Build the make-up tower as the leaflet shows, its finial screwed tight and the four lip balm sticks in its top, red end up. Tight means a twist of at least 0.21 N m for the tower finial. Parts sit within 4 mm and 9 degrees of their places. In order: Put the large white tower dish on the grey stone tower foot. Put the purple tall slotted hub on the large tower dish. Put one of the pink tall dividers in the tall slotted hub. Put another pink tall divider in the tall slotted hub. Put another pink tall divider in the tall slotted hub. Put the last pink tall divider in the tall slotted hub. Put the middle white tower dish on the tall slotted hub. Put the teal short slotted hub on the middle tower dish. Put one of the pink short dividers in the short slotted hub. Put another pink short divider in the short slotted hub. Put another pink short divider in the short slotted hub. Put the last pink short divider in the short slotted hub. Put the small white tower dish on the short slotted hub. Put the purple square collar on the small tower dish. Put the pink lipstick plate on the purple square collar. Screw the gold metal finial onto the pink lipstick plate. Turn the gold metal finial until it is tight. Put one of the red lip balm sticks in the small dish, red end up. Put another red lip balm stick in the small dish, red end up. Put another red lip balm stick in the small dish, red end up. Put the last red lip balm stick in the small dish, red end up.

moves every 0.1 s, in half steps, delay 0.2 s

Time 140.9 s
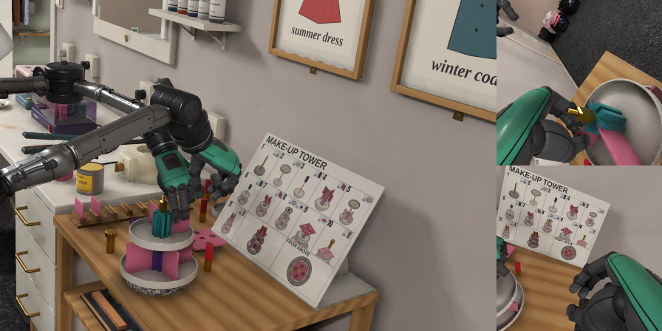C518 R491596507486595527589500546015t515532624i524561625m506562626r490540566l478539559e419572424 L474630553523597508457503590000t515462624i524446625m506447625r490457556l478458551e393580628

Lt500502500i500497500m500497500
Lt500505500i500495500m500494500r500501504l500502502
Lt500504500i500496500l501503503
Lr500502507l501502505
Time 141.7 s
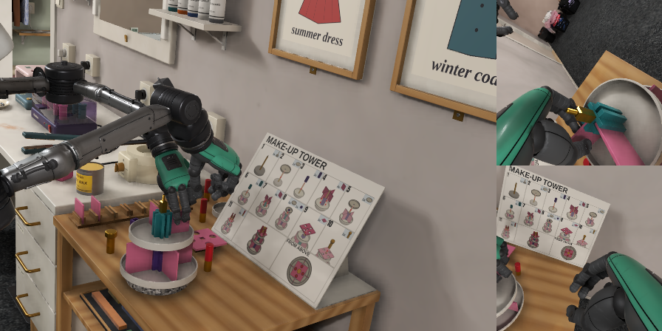C518 R491596507486595527589500546016t515531624i524562625m506562626r490540566l478539559e419572424 L474630553523597508457503590013t515467624i523439625m506439625r490459562l479461556e393580628

R448522578e512484514 L498454502l500500502
R443524586502496500500e517476520 L503442520498496498500r500500502l500500502
R441524586e523476527 L510452552494486498500
R441526586502498502500 L514472582492478500500
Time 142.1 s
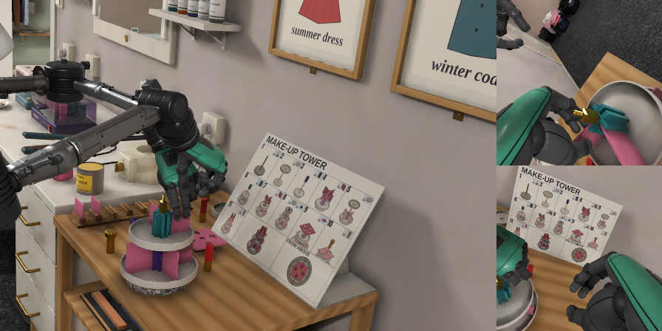C518 R484599518486595526588500547016t515531624i524562625m506562626r490540566l478539559e421571426 L474626553523597508457503590014t515468624i524439625m506439625r490459565l479461558e393579628

R443528586502496502500 L517490600490476500500
R445528586 L519500605490474498500e459506541
R443530586 L519502607490472498500
R440532584502498500500 L517504606492472498500
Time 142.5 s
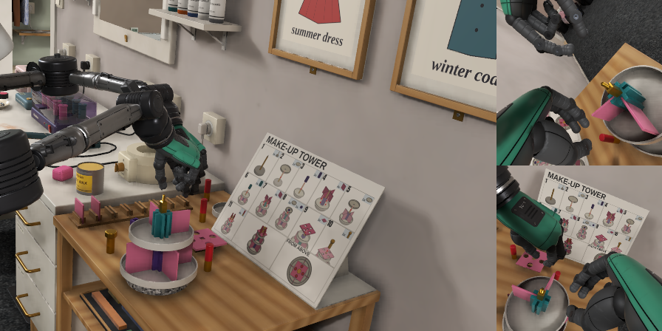C518 R471605537485595527587500549016t515531624i524562625m506562626r490540566l478539559e427566432 L477619568523597506445508583014t515468624i524439625m506438625r490459566l478461560e387578635

R442532584502496502500e536474569 L517512606492472500500
R444532582e534474575 L519520603490472500500
R446534582502498500500e532478581 L519528603490470498500
R444538582502496500500e531486587 L517536602490470498500
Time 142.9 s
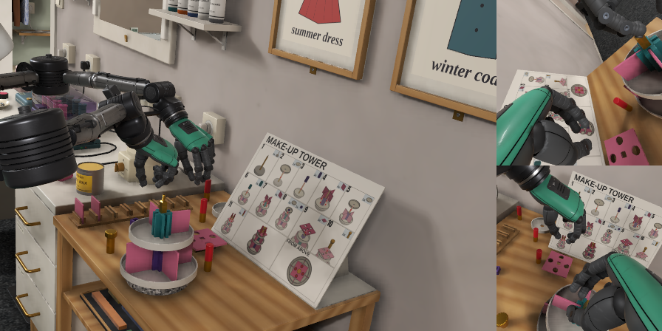C518 R459612556484595527586500551016t515531624i524562625m506562626r490540566l478539559e435560445 L482620591522597504429513570014t515468624i524439625m506438625r490459566l478461560e379580642

R444538582e529494591 L515542596490472498500
R446540580502498500500e523498595 L515550592492472498500
R446540580502498500500 L517554590492472498500
R446544580502498500500 L515560588490472498500
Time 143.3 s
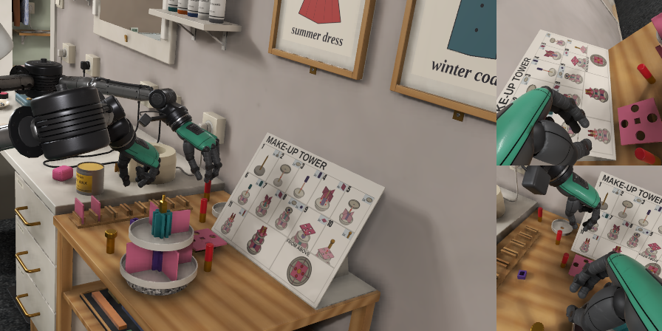C518 R447620574483595527585500553016t515531624i524562625m506562626r490540566l478539559e441556464 L486628612522598501416519551014t515468624i524439625m506438625r490459566l478461560e374584646

R446544580502498500500 L515562588490472498500
R446544580502496500500 L515562588492472498500e506526494
R448546580 L515560586492474498500e512526488
R448546578502498500500 L514554578494476498500e516528484
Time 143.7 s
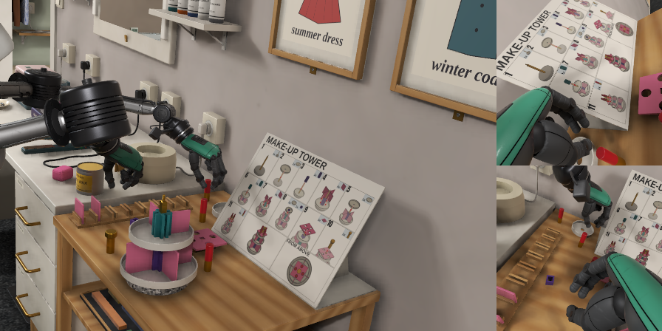C518 R436629591482594528584500554016t515531624i524562625m506562626r490540566l478539559e445559485 L489641631523597498408522531014t515468624i524439625m506438625r490459566l478461560e373591646

R448544578502498500500 L512546564494480498500e515526482
R452540571502498500500 L507530542496486498500
R462534559502498500500 L503512518
R475522537
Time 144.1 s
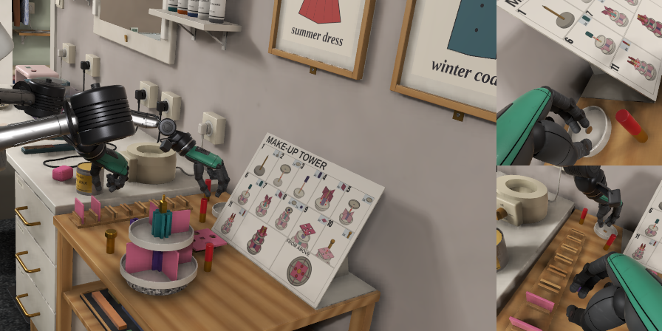C518 R425639609481594528583500556016t515531624i524562625m506562626r490540566l478539559e442565506 L493653648524597496404524513014t515468624i524439625m506438625r490459566l478461560e377597643

R490508514
hold
hold
hold
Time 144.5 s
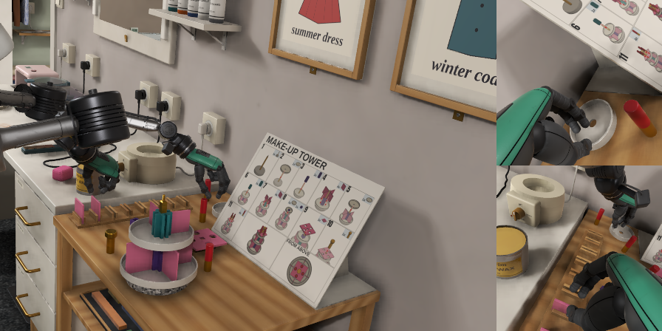C518 R419644618481594528582499557016t515531624i524562625m506562626r490540566l478539559e439570516 L493654650524597496404525510014t515468624i524439625m506438625r490459566l478461560e377598642

R500500500
hold
hold
L500498500
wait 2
R498516500 Lm500501500
R498532500
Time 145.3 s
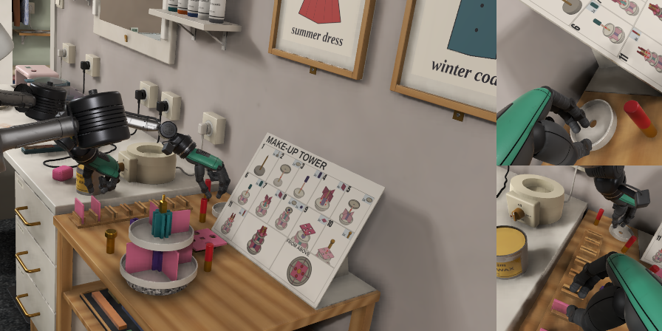C518 R419644618481594529582499557016t515531624i524562625m506562626r490540566l478539559e439570516 L493654650524597496404525511014t515468624i524439625m506438625r490459566l478461560e377598642

R498536500e502532506
R500532500e506542500
R500530500e504538500
R500528500
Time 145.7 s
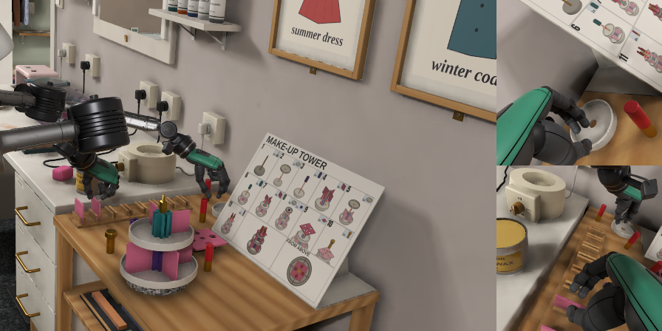C518 R419650618481594528582499557016t515531624i524562625m506562626r490540566l478539559e439574517 L493654650524597496404525511013t515468624i524439625m506439625r490459566l478461560e377598642

R498516500
R498506500
hold
hold
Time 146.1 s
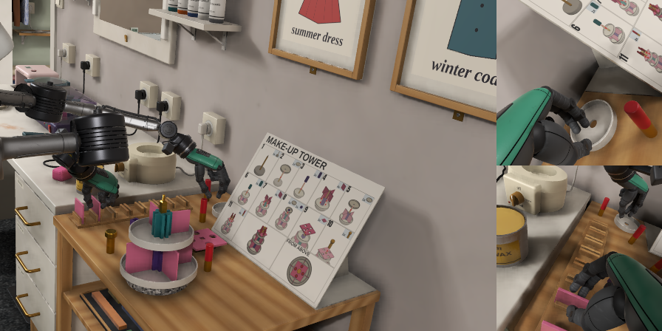C518 R419655618481594528582499557016t515531624i524562625m506562626r490540566l478539559e440580517 L493654650524597496404525511013t515468624i524439625m506439625r490459566l478461560e377598642

Rt500503500i500497500m500497500
Rt500505500i500495500m500495500
Ri500495500m500495500
Rt500505500i500495500m500494500
Rt500504500i500495500m500494500
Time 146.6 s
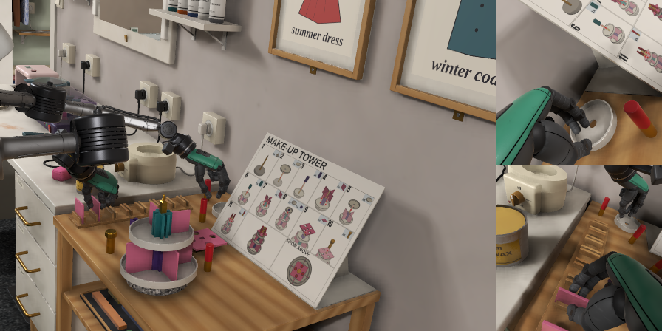C518 R419655618481594528582499557012t515533624i524560625m506560626r490540566l478539559e440580517 L493654650524597496404525511013t515468624i524439625m506439625r490459566l478461560e377598642

Rt500504500i500495500m500494500
R500494500t500501500i500496500m500499499
R500476498t501507498i499498499m500497498r500500499
R504454496t502514494i498496497m499494496r500500497l501500497
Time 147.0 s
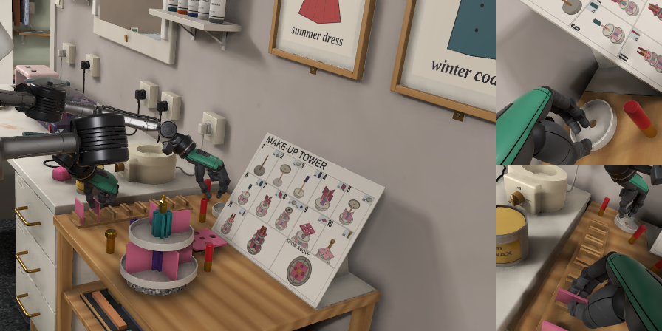C518 R419655618481594528582499557002t515537625i524554626m506554626r490540566l478539559e440580517 L493654650524597496404525511013t515468624i524439625m506439625r490459566l478461560e377598642

R522440487500502500500t502518493i498494497m499492496
R541436475t502516494i498493497r500500497 L500498498
R559434464500502500500i498491497m500491496r500500497l501500498
R569432460l501500498
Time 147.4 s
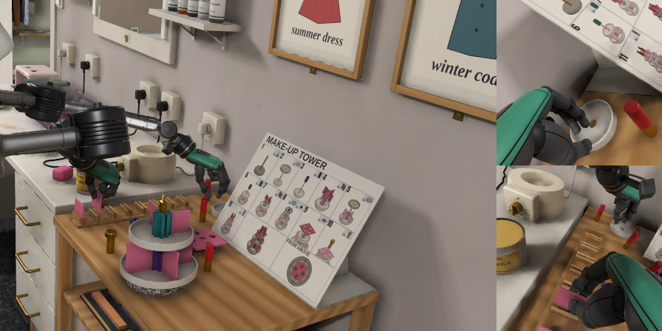C518 R421647617481594529583499556000t515540624i523554625m506554625r490540563l479539557e441575514 L493654650524597496404525511013t515468624i524439625m506439625r490459566l478461560e377598642

R571432458502502500500r500500497l500500498
R571432456502502498500t501515494m499492496l500500498
R571436454500502498500i499492497r500501497l500500498
R571440450500502498500
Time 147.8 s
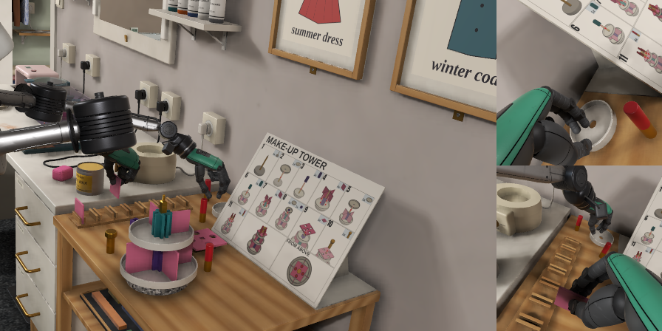C518 R435633608482594530584498555000t515539624i523554625m507553625r490540561l479539555e445567500 L493654650524597496404525511013t515468624i524439625m506439625r490459566l478461560e377598642

R570446444500502500500r500501498l500501498
R572452438500502500500e500482426
R572462432500504498500e496488424
R570470426r500501499l500501499e492496422
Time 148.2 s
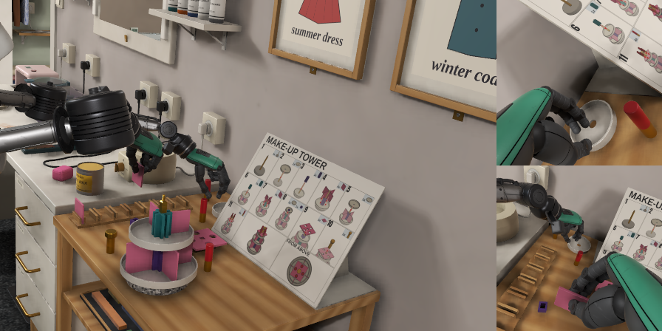C518 R450620597484594531584497554000t515539624i524554625m507553625r490541558l479540553e446562485 L493654650524597496404525511013t515468624i524439625m506439625r490459566l478461560e377598642

R568478422500502500500
R568486418500502500500
R566490416500502498500r499501499
R563496414500502498500
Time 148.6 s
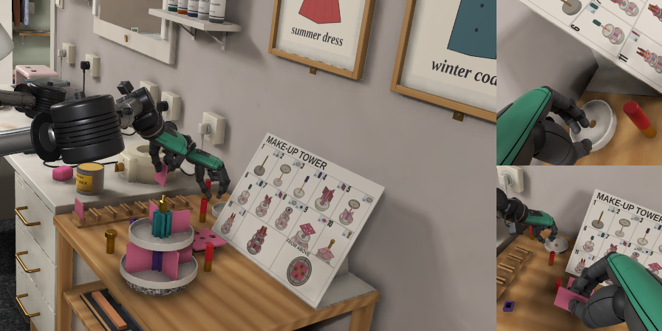C518 R465613581485594531585497552000t515539624i524554625m507553625r490542556l478541551e444561468 L493654650524597496404525511013t515468624i524439625m506439625r490459566l478461560e377598642

R561498414500504498500
R559500412e478518437
R547500409500502500500e472516435
R529498407502502500500e466518431
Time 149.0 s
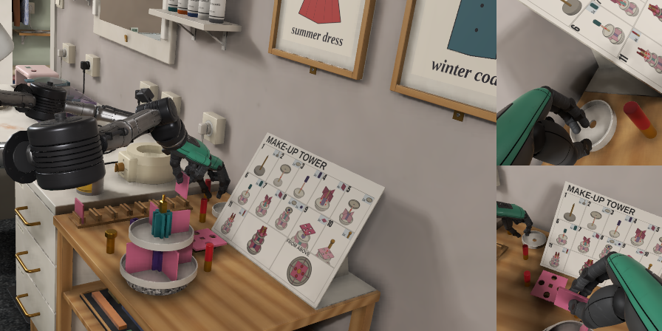C518 R479612563487594532586495550000t515539624i524554625m507553625r490542556l478541551e441566453 L493654650524597496404525511013t515468624i524439625m506439625r490459566l478461560e377598642

R485500416500502498500e454520429
R446502432500502498500e452522431
R439508466500502500500e465516453
R452514495
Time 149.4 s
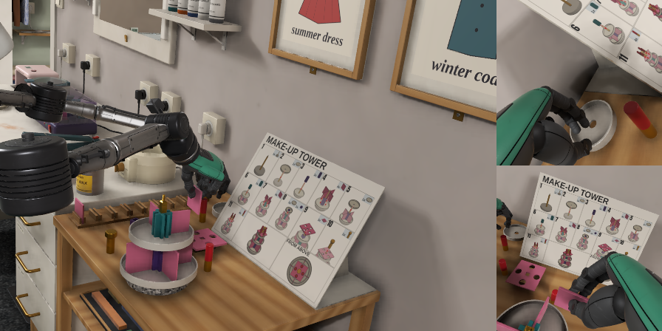C518 R484612544488594533587494549000t515539624i524554625m507553625r490542556l478541551e433570438 L493654650524597496404525511013t515468624i524439625m506439625r490459566l478461560e377598642

R474512507
R492506504
hold
hold
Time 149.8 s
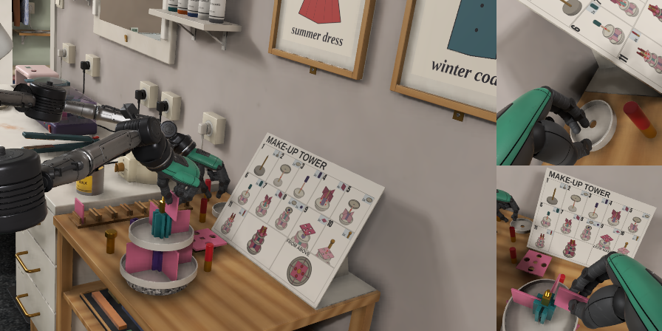C518 R474615540488594533588494548000t515539624i524554625m507553625r490542556l478541551e428572432 L493654650524597496404525511013t515468624i524439625m506439625r490459566l478461560e377598642

R498498500
hold
R500500500502498498500
R500504498508496496500
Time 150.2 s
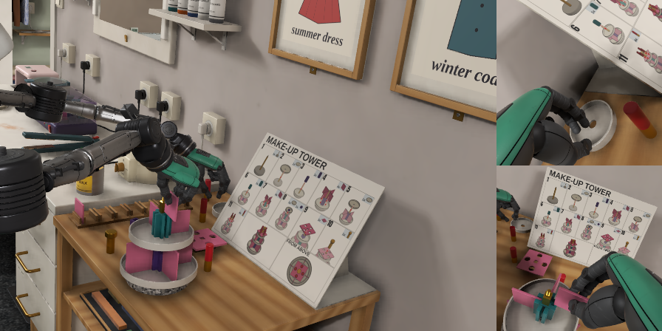C518 R474615540488594533588494548000t515539624i524554625m507553625r490542556l478541551e428572432 L493654650524597496404525511013t515468624i524439625m506439625r490459566l478461560e377598642

R498508496508496494500
R500510496
R500512500502498500500
R500518502
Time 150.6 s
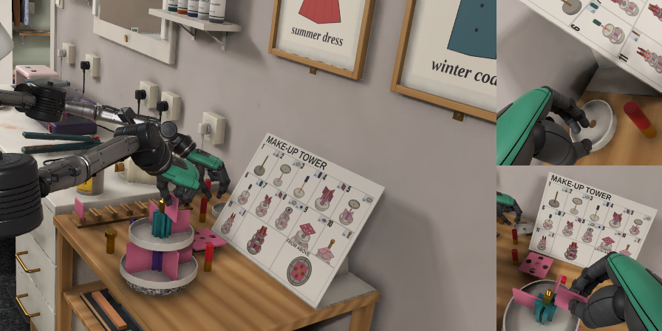C518 R474616540490593536586490549000t515539624i524554625m507553625r490542556l478541551e427574430 L493654650524597496404525511013t515468624i524439625m506439625r490459566l478461560e377598642

R498516500
hold
hold
R500500500
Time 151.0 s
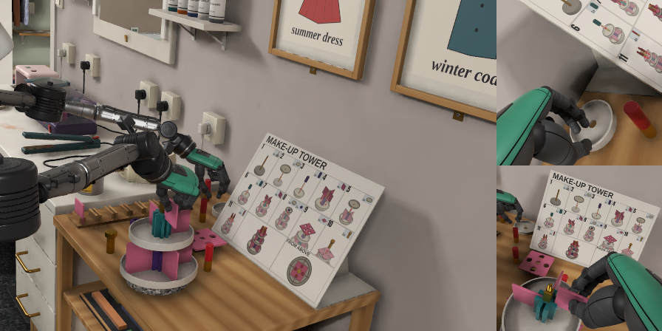C518 R474619540489592537586490550000t515539624i524554625m507553625r490542556l478541551e427575430 L493654650524597496404525511013t515468624i524439625m506439625r490459566l478461560e377598642

hold
R500510500
R498528502
R498540504498498502500
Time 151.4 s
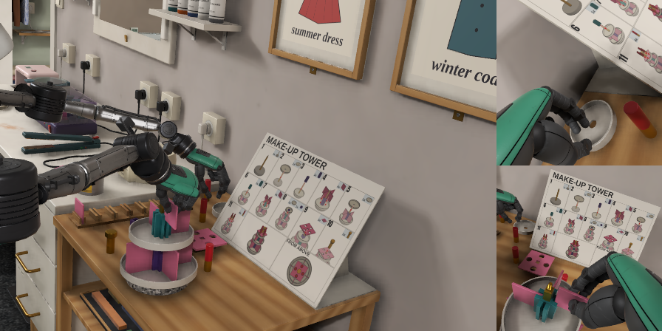C518 R474619540490592537586490550000t515539624i524554625m507553625r490542556l478541551e427575430 L493654650524597496404525511013t515468624i524439625m506439625r490459566l478461560e377598642

R498540504
R500534502
R500528500
R500518500
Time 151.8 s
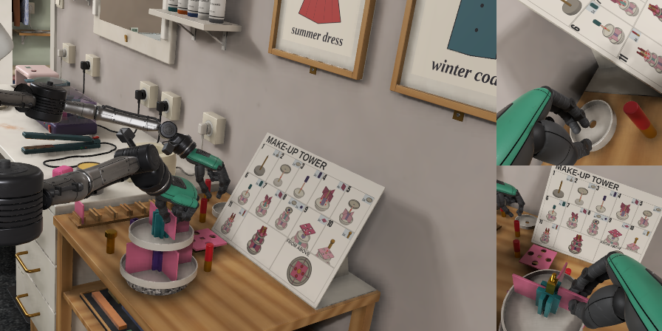C518 R474627540488593536586491551000t515539624i524554625m507553625r490542556l478541551e428576431 L493654650524597496404525511013t515468624i524439625m506439625r490459566l478461560e377598642

hold
hold
hold
Rt500511496i499495498m499494497r500501500
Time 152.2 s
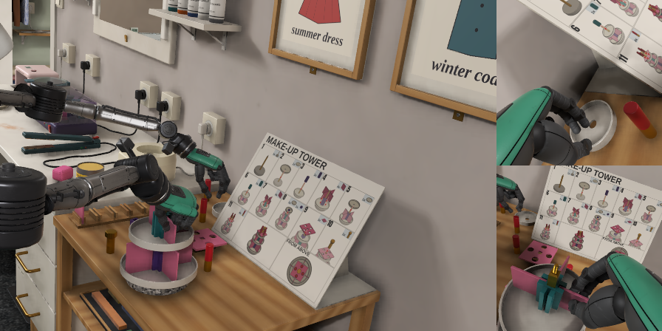C518 R474630540489593536586491551000t515539624i524554625m507553625r490542556l478541551e428578431 L493654650524597497404525511013t515468624i524439625m506439625r490459566l478461560e377598642

Rt500504499i500498499m500498499r500501500
Rt500499500i500501500m500501500r500499500
Rt500499500i500501500m500501500r500499500
Rt500498500i500502500m500502500
Rt500498500i500502500m500502500
Rt500494500i500506500m500507500r500500501l500499501
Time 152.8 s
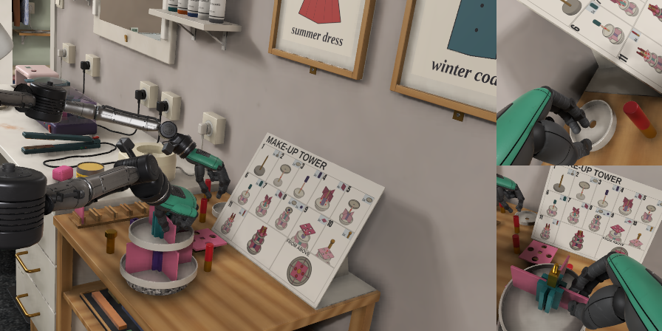C518 R474631540488593536586491551002t515538624i524555625m507554626r490542556l478541551e428578431 L493654650524597496404525511013t515468624i524439625m506439625r490459566l478461560e377598642

Ri500506500m500507500r500498503l501498503
Rr500499506l501498505
Rr500499504
R500494500
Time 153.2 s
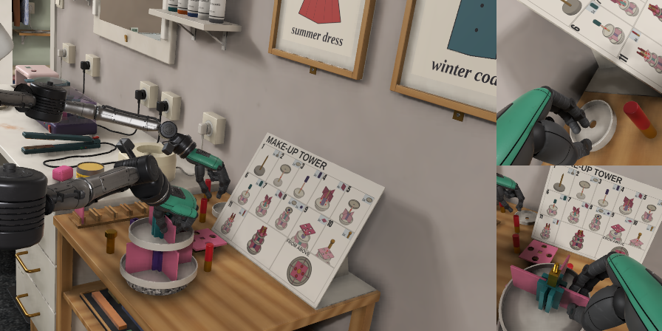C518 R474631540488593536586491551013t515533624i524560625m507560626r490541557l478540552e428578431 L493654650524597496404525511013t515468624i524439625m506439625r490459566l478461560e377598642

R500470500r500500502l500500502
R504446504e500480502
R523446521r500500502l500500502e517472524
R543462547r500500502
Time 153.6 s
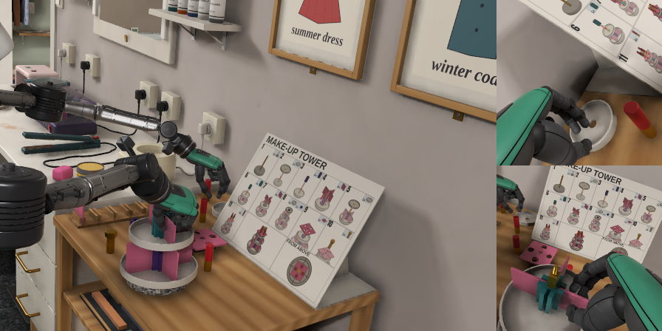C518 R474628541488593536586491551016t515531624i524562625m507562626r490540562l479539556e428577431 L493654650524597496404525511013t515468624i524439625m506439625r490459566l478461560e377598642

R542480571498498502500r500500502l501500502
R525494585496498502500r500500502
R485498588
R446500584500498500500r500500501e528478563
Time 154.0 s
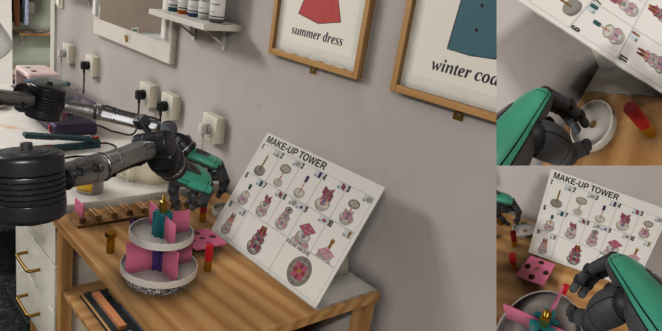C518 R481620549488593535585492551016t515531624i524562625m507562626r490540564l478539558e435572440 L493654650524597497404525511013t515468624i524439625m506439625r490459566l478461560e377598642

R428500580500498500500
R426500578498498500500
R426500576
R424506574498500502500
